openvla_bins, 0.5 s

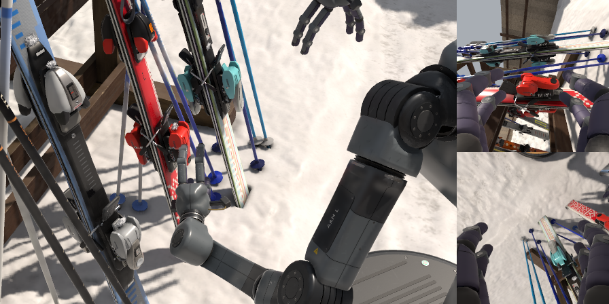R 264 -301 1762, -7 76 64, -88 25 -40, 151, tips 22 -87 176, 22 87 176, -22 87 176, -22 -87 176. L -86 38 1739, 1 -67 74, 10 74 67, 100, tips 22 60 176, 22 -60 176, -22 -60 176, -22 60 176. Camera 1630, 8 -76 -64

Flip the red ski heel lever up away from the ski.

128 128 128 128 128 128 255 128 128 128 128 128 128 128 128 128 128 128 128 112 112 156 114 111 135 169 128 128 128 128 128 128 128 128 128 128 128 128
